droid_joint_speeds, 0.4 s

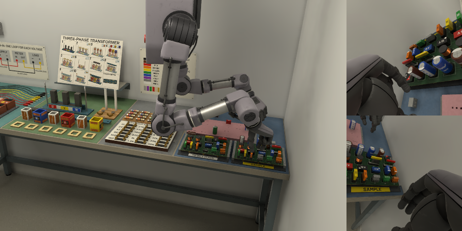R joints -13 1 128 21 -83 -31, 369 -214 158, 0 -1 -100, 82 57 0, 30, tips 15 25 124, 22 69 125, 5 70 126, -11 40 66, -27 37 59. L joints 0 -2 101 34 -71 -75, 474 161 88, 31 0 -95, -37 92 -12, 22, tips 15 -21 124, 23 -72 125, 5 -44 75, -11 -40 66, -27 -37 59. Torso joints 608. Base. Camera 1 -1395 844, 2 91 -42, 100 -1 3

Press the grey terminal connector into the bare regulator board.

[0.00, 0.00, 0.00, 0.00, 0.00, 0.00, 0.69, 0.000, 0.000, 0.000, 0.000, 0.000, 0.000, 0.000, 0.000, 0.000, 0.000, 0.000, 0.000, 0.000, 0.000, 0.000, 0.38, 0.00, -0.71, 0.34, 0.13, -0.95, 0.77, 0.000, 0.000, 0.000, 0.000, 0.000, 0.000, 0.000, 0.000, 0.000, 0.000, 0.000, 0.000, 0.000, 0.000, 0.000, 0.000, 0.000, 0.000, 0.000]
